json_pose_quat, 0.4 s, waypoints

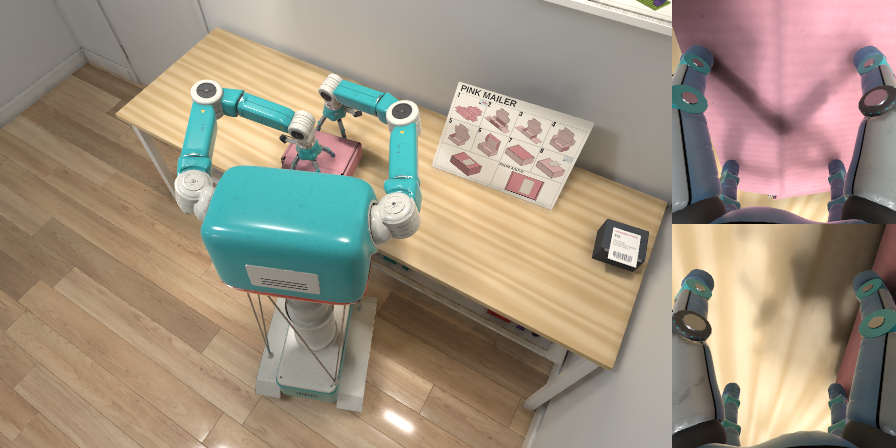R 582 -11 77, 25 3 -97, -53 84 -11, 126, tips 0 -73 123, 72 0 123, 0 73 123, -72 0 123. L 380 34 83, 15 -4 -99, 84 53 11, 126, tips 0 72 123, 73 0 123, 0 -74 123, -73 0 123. Base. Camera -608 -283 1322, 52 13 -84, 17 -98 -5
{"right": {"position": [0.582, -0.011, 0.077], "rotation": [0.125, -0.279, 0.952, -0.022], "gripper": 0.126, "thumb": [0.000, -0.073, 0.123], "index": [0.072, 0.000, 0.123], "middle": [0.000, 0.073, 0.123], "ring": [-0.072, 0.000, 0.123]}, "left": {"position": [0.380, 0.034, 0.083], "rotation": [0.074, 0.482, 0.873, 0.020], "gripper": 0.126, "thumb": [0.000, 0.072, 0.123], "index": [0.073, 0.000, 0.123], "middle": [0.000, -0.074, 0.123], "ring": [-0.073, 0.000, 0.123]}, "base": [0.000, 0.000, 0.000]}

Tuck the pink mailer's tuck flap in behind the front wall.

{"right": {"position": [0.582, -0.011, 0.076], "index": [0.072, 0.000, 0.124], "middle": [0.000, 0.072, 0.124], "ring": [-0.072, 0.000, 0.124]}, "left": {"position": [0.389, 0.033, 0.074], "rotation": [0.167, 0.477, 0.862, 0.050], "thumb": [0.000, 0.072, 0.124], "index": [0.071, 0.000, 0.123], "middle": [0.000, -0.072, 0.123], "ring": [-0.072, 0.000, 0.124]}}
